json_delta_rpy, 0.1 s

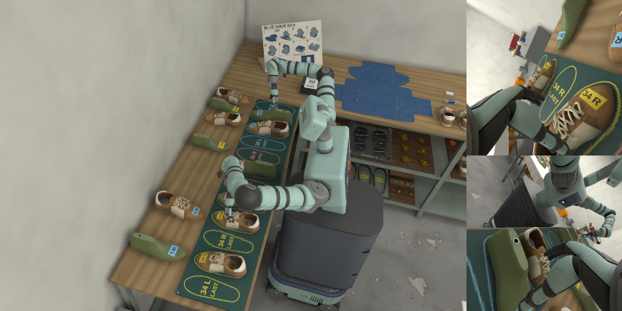R 403 -480 118, 12 5 -99, -38 92 0, 81, tips 13 -9 104, 18 87 105, 4 89 106. L 404 272 84, -28 0 -96, -1 -100 0, 81, tips 13 7 104, 18 -87 105, 3 -87 106. Base. Camera 161 1136 1348, 19 -67 -72, -96 -29 1

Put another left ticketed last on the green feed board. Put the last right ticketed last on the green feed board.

{"right": {"position": {"x": 6.3, "y": -0.8, "z": -0.5}, "rotation": {"roll": -0.7, "pitch": 1.3, "yaw": 7.9}, "middle": {"middle_x": 0.0, "middle_y": -1.3, "middle_z": 0.0}}, "left": {"position": {"x": 12.2, "y": 9.9, "z": 7.5}, "rotation": {"roll": 0.0, "pitch": -1.7, "yaw": 0.0}}}
